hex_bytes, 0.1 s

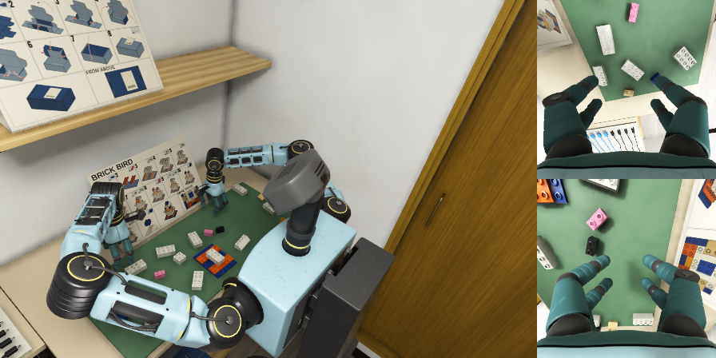R -93 938 1047, 0 100 0, -78 0 63, 41, tips 18 -29 131, 19 28 131, -19 28 131, -19 -29 131. L -328 843 696, 0 100 0, 63 0 -78, 72, tips 19 44 131, 19 -44 131, -19 -44 131, -19 44 132. Base. Camera 1027, 8 59 80, 99 -14 0

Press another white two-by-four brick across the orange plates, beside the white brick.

800800800800800800A2A8008008008008008008008008008008008008217D08517F380A8D3580800800800800800800800800800800800800800800800
